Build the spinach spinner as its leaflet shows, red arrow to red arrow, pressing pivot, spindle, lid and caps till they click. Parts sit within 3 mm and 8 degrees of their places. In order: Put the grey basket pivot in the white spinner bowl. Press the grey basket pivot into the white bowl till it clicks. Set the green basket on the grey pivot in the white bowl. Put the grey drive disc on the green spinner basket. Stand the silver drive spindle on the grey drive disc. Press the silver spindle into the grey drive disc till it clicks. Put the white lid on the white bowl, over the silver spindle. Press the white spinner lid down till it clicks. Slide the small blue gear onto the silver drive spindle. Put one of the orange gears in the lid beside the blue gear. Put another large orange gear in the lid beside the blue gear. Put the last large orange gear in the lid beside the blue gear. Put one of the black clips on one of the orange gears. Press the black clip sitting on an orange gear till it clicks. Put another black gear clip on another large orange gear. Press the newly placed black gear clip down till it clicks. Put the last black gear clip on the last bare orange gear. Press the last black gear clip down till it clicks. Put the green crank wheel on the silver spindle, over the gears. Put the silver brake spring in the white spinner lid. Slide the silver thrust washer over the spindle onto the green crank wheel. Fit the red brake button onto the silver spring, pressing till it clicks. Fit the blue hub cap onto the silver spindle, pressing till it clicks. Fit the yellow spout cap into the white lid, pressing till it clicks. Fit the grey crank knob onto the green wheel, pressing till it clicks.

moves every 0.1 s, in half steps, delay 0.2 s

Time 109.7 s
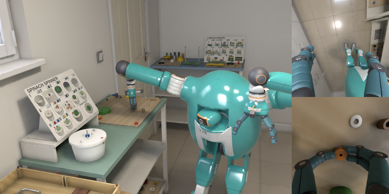C519 R468689737500600500523500403023t500479629i512518630m488520630e464600668 L597636509500600500416500555126t500575645i512426647m488426647e669599510

R469470406500490500500
R470474404498490499500
R471476402498490499500
R471476402500490500500
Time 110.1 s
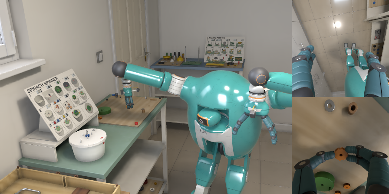C519 R462681717500600501530501405023t500480629i512518630m488520630e461597647 L597636509500600500416501555126t500575645i512426647m488426647e669599510

R469478401500490500500
R469480401498490499500
R469480401498490499500
R468480403497490501500
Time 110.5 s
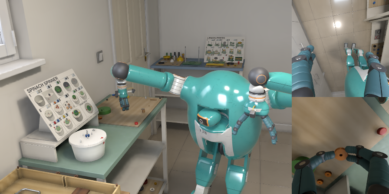C519 R456676698500600501536501407023t500480629i512518630m488520630e465593625 L597636509500600500416501555126t500575645i512426647m488426647e669599510

R469482401497490501500
R469484401500490500500
R469482401500490500500
R469480401498490499500
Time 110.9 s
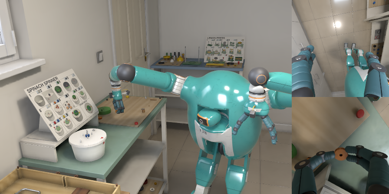C519 R449671673500600500544500410023t500480629i512518630m488520630e473592607 L597636509500600500416501555126t500575645i512426647m488426647e669599510

R469478401498490499500
R469480401499490502500
R467480400499490502500e546496459
R467480400497490501500
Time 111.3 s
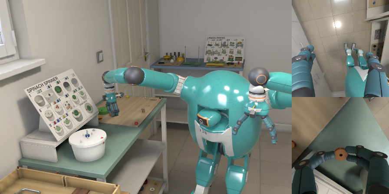C519 R444667654500600500550500413023t500480629i512518630m488520630e484592592 L597636509500600500416500555126t500575645i512426647m488426647e669599510

R469480401498490499500
R469484401498490499500
R469484401499490502500
R469484401499490502500
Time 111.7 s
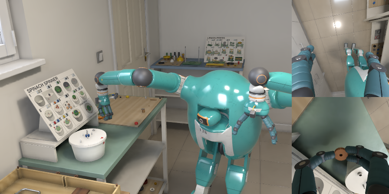C519 R436662630500600500557500418023t500480629i512518630m488520630e493593584 L597636509500600500416500555126t500575645i512426647m488426647e669599510

R471486402498490499500
R471490407498492499500
R474496419497492501500
R481500435497494501500
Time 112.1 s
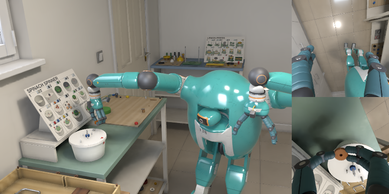C519 R430659608500600501563500423023t500480629i512518630m488520630e498595580 L597636509500600500416500555126t500575645i512426647m488426647e669599510

R486502457499496502500
hold
hold
hold
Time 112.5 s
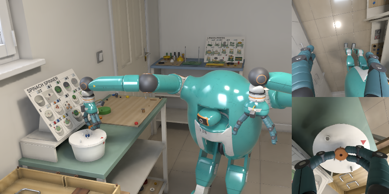C519 R426659594500600500567500425023t500480629i512518630m488520630e498598578 L597636509500600500416500555126t500575645i512426647m488426647e669599510

hold
hold
R499498502
hold
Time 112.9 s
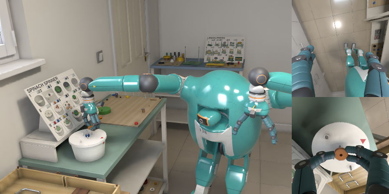C519 R425659593500600500567500426023t500480629i512518630m488520630e498598578 L597636509500600500416500555126t500575645i512426647m488426647e669599510

hold
Rt500504499m500495498
hold
R498502499
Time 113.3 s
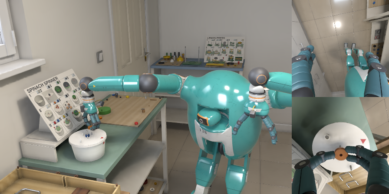C519 R425658594500600500567500426023t500480629i512518630m488520630e498598578 L597636509500600500416500555126t500575645i512426647m488426647e669599510

R498510504
R498518505e495502502
R498518504
R500514500
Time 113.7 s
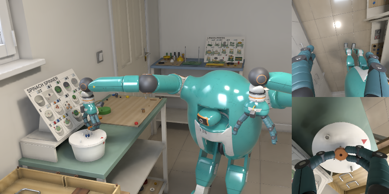C519 R425660594500600500567500426023t500479629i512518630m488520630e497598578 L597636509500600500416500555126t500575645i512426647m488426647e669599510

R500512500500498500500
R500512500
R500514500
R500516500
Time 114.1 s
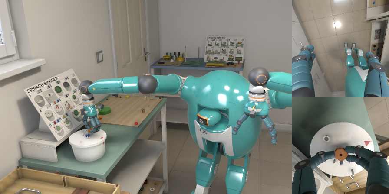C519 R425663594500600500567500426023t500479629i512518630m488520630e497599579 L597636509500600500416500555126t500575645i512426647m488426647e669599510

R500518500
R500520500
R500516500
hold
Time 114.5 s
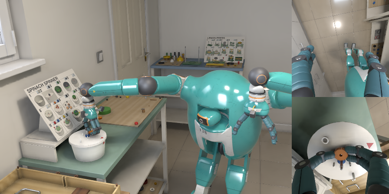C519 R425666594500600500567500426023t500479629i512518630m488520630e497601578 L598636509500600500416500555126t500575645i512426647m488426647e669599510

hold
Rt500503499m500497499
Rt500501500i500499500m500499500
Rt500499500i500501500m500501500
Rt500498500i500502500m500502500
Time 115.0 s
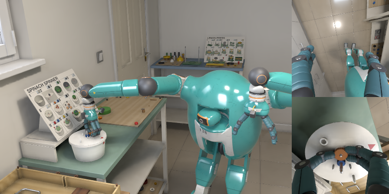C519 R425668594500600500567500426023t500479629i512518630m488520630e497602578 L598636509500600500416500555126t500575645i512426647m488426647e669599510

Rt500497500i500503500m500502500
Rt500498500i500502500
hold
Ri500501500m500501500
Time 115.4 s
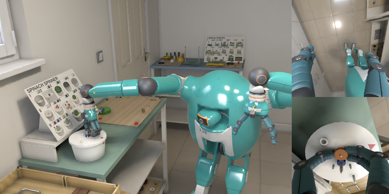C519 R425668594500600500567500426027t500477629i512519630m488522630e497602578 L597636509500600500416500555126t500575645i512426647m488426647e669599510

hold
Rm500501500
hold
Ri500501501m500501500
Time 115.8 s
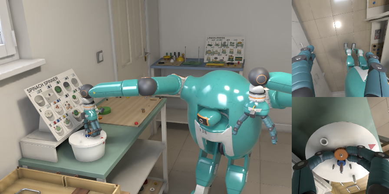C519 R425668594500600500567500426028t500476629i512520630m488522630e497602578 L597636509500600500416500555126t500575645i512426647m488426647e669599510

hold
hold
Rm500499500
hold
R501502498
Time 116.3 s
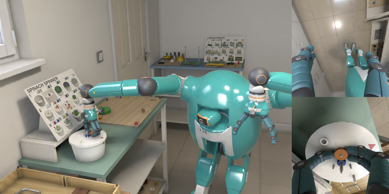C519 R425668594500600500567500426029t500476629i512521630m488523630e497602578 L597636509500600500416500555126t500575645i512426647m488426647e669599510

Ri500502501m500499500
hold
hold
R504484502t500496500i500507501m500503500
R510468507i500508501m500504501
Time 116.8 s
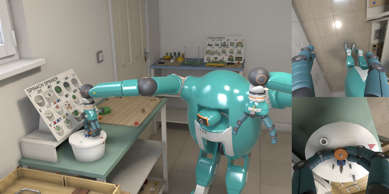C519 R425668594500600500567500426028t500476629i512520630m488522630e497602578 L597636509500600500416500555126t500575645i512426647m488426647e669599510

R532466521t500497500i500505500
R556476536500498500500i500501500
R569488548501496498500i500499500
R569500552501496498500e536474492
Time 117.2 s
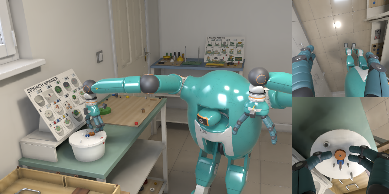C519 R430662598500600500568500426037t500472629i512527631m488525630e499598577 L597636509500600500416500555126t500575645i512426647m488426647e669599510

R560514557t500501500
R549522557503496499500
R536524548
R526520535
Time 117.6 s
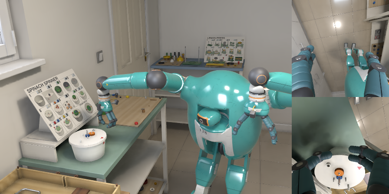C519 R444663609500600499569500428036t500473629i512526631m488526631e508593575 L597636509500600500416500555126t500575645i512426647m488426647e669599510

R513512519
hold
hold
R500500500
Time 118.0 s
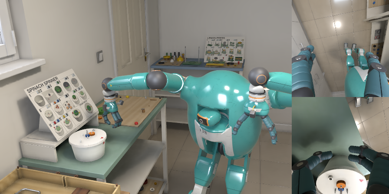C519 R448667616500600500570500429036t500473629i512526631m488526631e508594575 L597636509500600500416500555126t500575645i512426647m488426647e669599510

hold
B498496495
B495490487
B491483478
B488476470
B485472464
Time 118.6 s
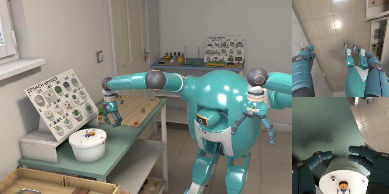C519 R447666619500600501569501428036t500473629i512526631m488526631e506594578 L595636510500600500417500556126t500575645i512426647m488426647e666599511

B483469460
B482468458
B483468459
B484471462
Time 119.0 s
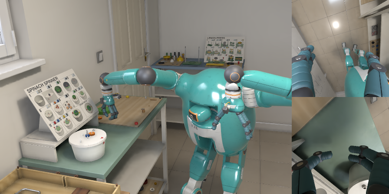C519 R442667643500600500562500422036t500473629i512526631m488526631e495594599 L579636521500600500423500563126t500575645i512426647m488426647e647599516

B486474466
B489479473
B493485481
B496492490
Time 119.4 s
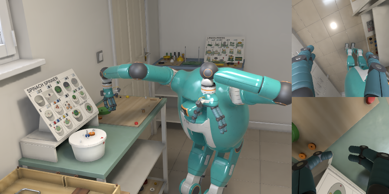C519 R438667679500600500551500414036t500473629i512526631m488526631e486594625 L557636540500600500432501573126t500575645i512426647m488426647e627599524

hold
hold
hold
hold
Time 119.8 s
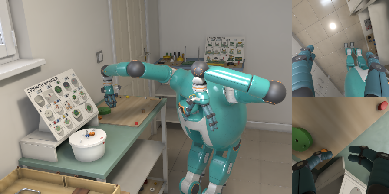C519 R437667689500600500548500412036t500473629i512526631m488526631e484594633 L551636546500600499435501576126t500575645i512426647m488426647e621599527

hold
hold
hold
R479508513
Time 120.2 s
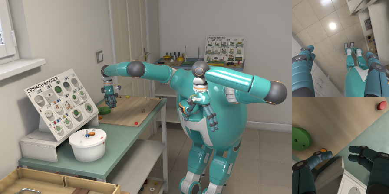C519 R437667688500600500548500412036t500473629i512526631m488526631e484594633 L552636545500600500435500576126t500575645i512426647m488426647e621599527

R455518528500498500500
R436528542500496500500
R422532549500496500500
R412534547500496500500
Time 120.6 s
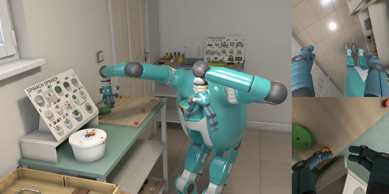C519 R434668690500600500548500412036t500473629i512526631m488526631e479596636 L552636545500600500435500576126t500575645i512426647m488426647e621599527

R407538542499494502500
R408540536
R413538529499496502500
R429534521501496503500
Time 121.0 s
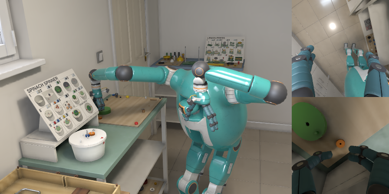C519 R414676701501600500552500414036t500473629i512526631m488526631e465604650 L552636546500600500435500576126t500575645i512426647m488426647e621599527

R450530515
R473518508499498502500
hold
hold
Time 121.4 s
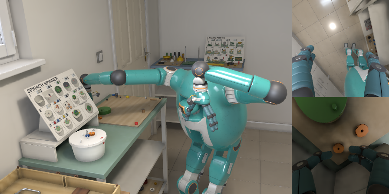C519 R400683706501600500554500416036t500473629i512526631m488526631e457613662 L552636546500600500435500576126t500575645i512426647m488426647e621599527

hold
hold
hold
R499500497
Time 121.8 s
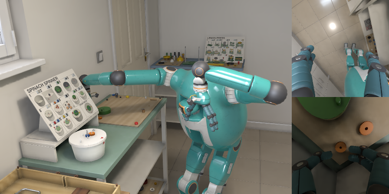C519 R398685707500600500554500416036t500473629i512526631m488526631e456613664 L552636546500600500435500576126t500575645i512426647m488426647e621599527

hold
R498498499
hold
hold
R505516502
